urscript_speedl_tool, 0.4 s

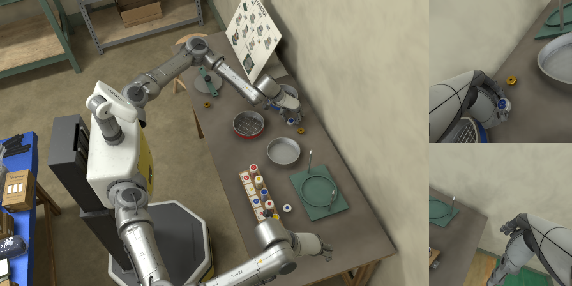R 146 1294 486, 0 100 0, 99 0 10, 104, tips 9 -10 133, 25 112 135, 7 113 135, -11 113 131. L 187 1580 1221, 0 100 0, -98 0 19, 24, tips 16 -32 133, 27 -73 135, 6 -71 135, -11 -44 64. Base. Camera 1597, -8 81 58, 99 10 0

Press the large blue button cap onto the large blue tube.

speedl(in_tool([0.000, 0.000, 0.000, 0.00, 0.00, 0.00]), a=5) # right
rq_move(0) # right
set_thumb([0.000, 0.000, 0.000]) # right
set_index([0.000, 0.000, 0.000]) # right
set_middle([0.000, 0.000, 0.000]) # right
set_ring([0.000, 0.000, 0.000]) # right
speedl(in_tool([0.004, 0.001, -0.032, 0.00, 0.00, 0.00]), a=5) # left
rq_move(233) # left
set_thumb([-0.002, 0.004, 0.003]) # left
set_index([0.000, 0.000, 0.000]) # left
set_middle([0.000, 0.000, 0.000]) # left
set_ring([0.000, -0.002, -0.005]) # left
set_base([0.000, 0.000, 0.000])
